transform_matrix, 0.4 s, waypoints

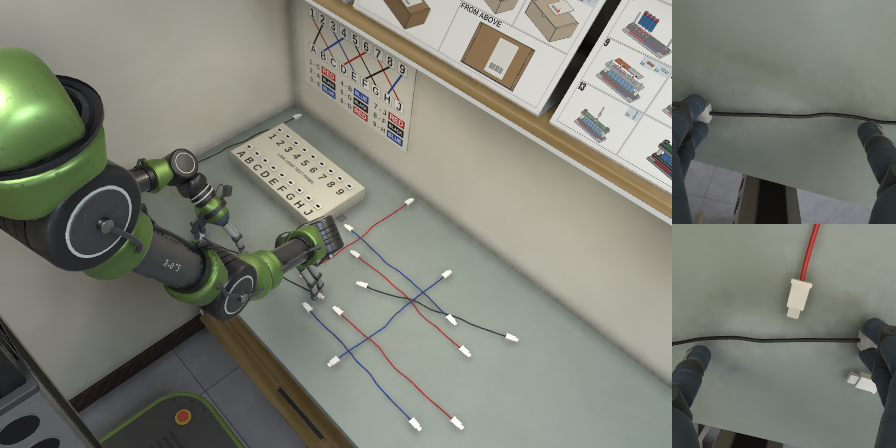R 488 -18 21, -2 9 -100, 32 -94 -9, 122, tips 0 -70 146, 12 70 146, -12 69 146. L 422 188 27, 3 -5 -100, 33 -94 5, 122, tips 0 70 145, 12 -69 147, -12 -70 146. Base. Camera 10 -735 1218, 43 49 -76, 76 -65 0
right matrix: 0.948 0.319 -0.023 0.488 0.320 -0.944 0.088 -0.018 0.006 -0.090 -0.996 0.021; gripper: 0.122; thumb: 0.000 -0.070 0.146; index: 0.012 0.070 0.146; middle: -0.012 0.069 0.146
left matrix: 0.944 0.329 0.028 0.422 0.330 -0.943 -0.046 0.188 0.011 0.053 -0.999 0.027; gripper: 0.122; thumb: 0.000 0.070 0.145; index: 0.012 -0.069 0.147; middle: -0.012 -0.070 0.146
base: 0.000 0.000 0.000

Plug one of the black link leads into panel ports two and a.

right matrix: 0.947 0.319 -0.039 0.490 0.321 -0.938 0.130 -0.017 0.005 -0.136 -0.991 0.035; gripper: 0.121; thumb: 0.000 -0.070 0.145; index: 0.012 0.069 0.146; middle: -0.012 0.069 0.147
left matrix: 0.949 0.313 0.047 0.420 0.317 -0.940 -0.130 0.189 0.004 0.138 -0.990 0.031; thumb: 0.000 0.070 0.146; index: 0.012 -0.070 0.146; middle: -0.012 -0.066 0.149
base: 0.000 0.001 0.000
